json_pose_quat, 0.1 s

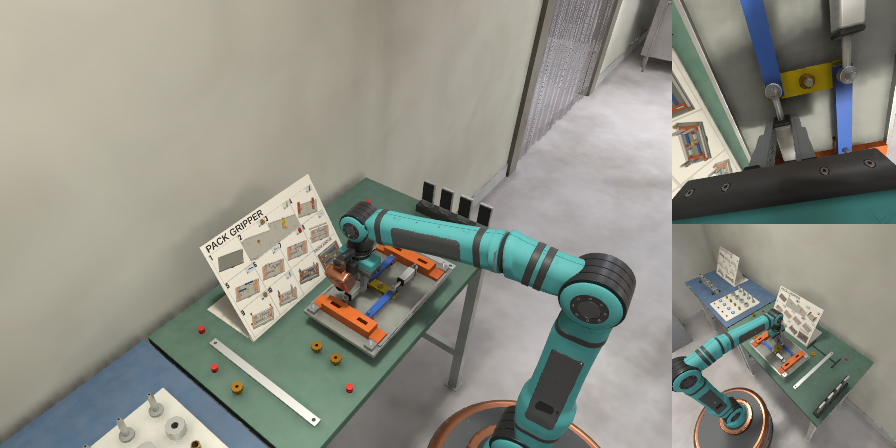R 581 48 92, 0 1 -100, -100 0 0, 22. Base. Camera -21 850 1130, 50 -59 -63, -77 -63 -2
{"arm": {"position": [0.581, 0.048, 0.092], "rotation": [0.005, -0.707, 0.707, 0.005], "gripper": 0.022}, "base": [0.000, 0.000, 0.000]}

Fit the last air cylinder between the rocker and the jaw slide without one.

{"arm": {"position": [0.581, 0.047, 0.089], "rotation": [-0.001, -0.707, 0.707, 0.000], "gripper": 0.033}}
